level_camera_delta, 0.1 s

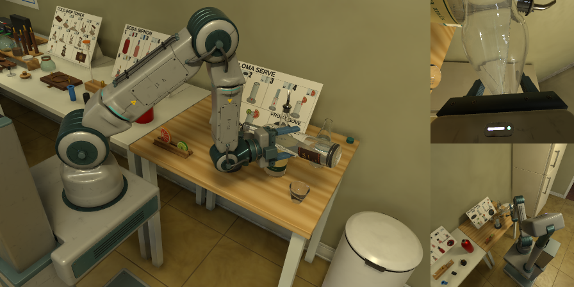R 262 541 804, 95 -8 29, -12 -99 12, 68. Base. Camera 774, 3 57 82, 100 -4 0

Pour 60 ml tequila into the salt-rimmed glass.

R499533500512500512483 B500500500
